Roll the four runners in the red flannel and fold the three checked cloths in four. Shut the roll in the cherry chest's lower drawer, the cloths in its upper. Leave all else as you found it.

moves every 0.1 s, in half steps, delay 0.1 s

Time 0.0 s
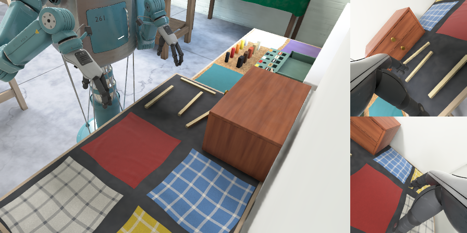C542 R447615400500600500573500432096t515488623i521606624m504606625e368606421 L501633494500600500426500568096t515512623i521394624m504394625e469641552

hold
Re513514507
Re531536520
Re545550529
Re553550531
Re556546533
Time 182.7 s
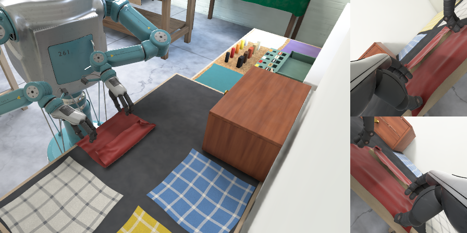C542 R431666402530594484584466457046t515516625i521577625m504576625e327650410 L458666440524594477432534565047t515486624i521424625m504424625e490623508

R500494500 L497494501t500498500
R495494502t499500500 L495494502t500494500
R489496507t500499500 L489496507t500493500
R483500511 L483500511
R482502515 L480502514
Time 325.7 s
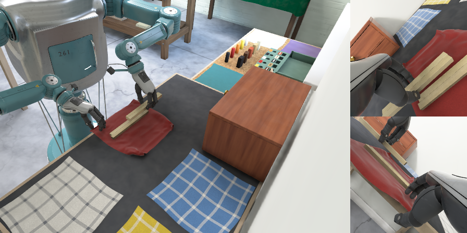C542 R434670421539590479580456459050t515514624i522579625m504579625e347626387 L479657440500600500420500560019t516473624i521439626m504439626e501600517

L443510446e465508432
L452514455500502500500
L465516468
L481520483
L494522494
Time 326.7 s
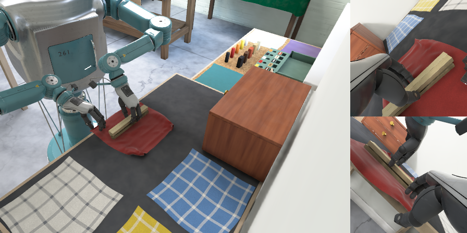C542 R434670421539590479580456459050t515514624i522579625m504579625e347626387 L467664428500600500421500561019t516473624i521439626m504439626e491605501

hold
hold
hold
hold
hold
hold
hold
hold
hold
hold
hold
hold
hold
hold
hold
Lt501483495
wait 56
Li499510496
hold
Li499510497
hold
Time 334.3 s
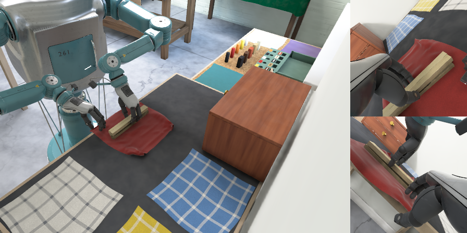C542 R434670421539590479580456459050t515514624i522579625m504579625e347626387 L467664428500600500421500561019t515473624i521439625m504439626e491605501

hold
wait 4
L503500499
L503502497
L503504497
hold
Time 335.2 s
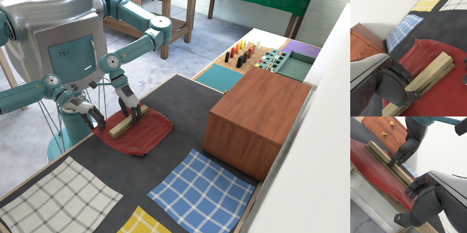C542 R434670421539590479580456459050t515514624i522579625m504579625e347626387 L467664428500600500421500561019t515472624i521438626m504439626e491605501

L500502500
L500502500
hold
hold
hold
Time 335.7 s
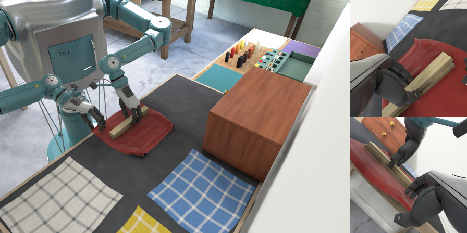C542 R434670421539590479580456459050t515514624i522579625m504579625e347626387 L467665427500600500421500561019t515472624i521438626m504439626e491606501

Lt501483495
hold
Lt500487497i500509498m500505498
Lt500495499i500503499m500502499
Lt500501500i500499500m500499500
Lt500501500
Lt500501500i500498500m500498500
Lt500502500i500498500m500498500
Lt500504500i500494500m500494500
Lt500504500i500494500m500493500
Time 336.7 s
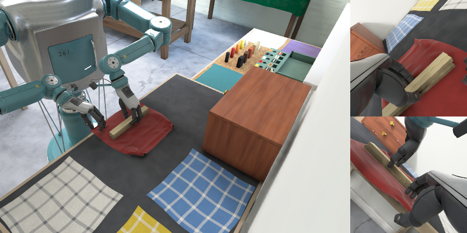C542 R434670421539590479580456459050t515514624i522579625m504579625e347626387 L467665427500600500421500561024t515475625i521436626m504437626e491606501

Lt500501500
Lt500499500
Lt500498500
Lm500500499
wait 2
L500498500
hold
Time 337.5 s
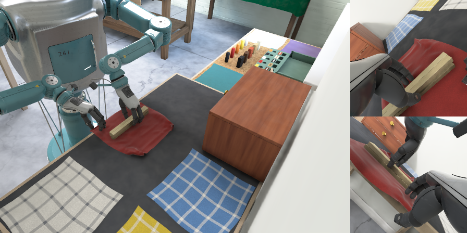C542 R434670421539590479580456459050t515514624i522579625m504579625e347626387 L467665427500600500421500561031t515476625i521430626m504430625e491606501

hold
Li500500499
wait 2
L500498500
L500492500
L500484500
L500480500
